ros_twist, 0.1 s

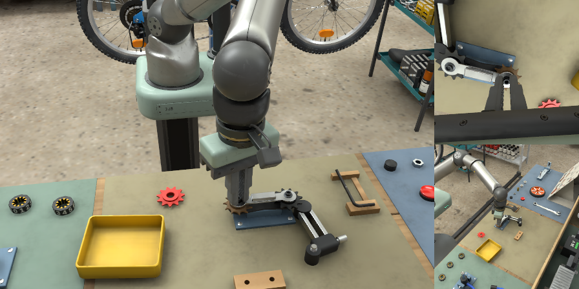R 635 76 931, 0 0 -100, 34 -94 0, 8. Base. Camera 1128 -21 1426, -78 10 -62, 13 99 -1

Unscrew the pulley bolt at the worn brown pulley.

twist: {linear: {x: 0.000, y: 0.000, z: 0.000}, angular: {x: 0.00, y: 0.00, z: 1.05}}
gripper: {position: 0.000}
cmd_vel: {linear: {x: 0.000, y: 0.000}, angular: {z: 0.00}}
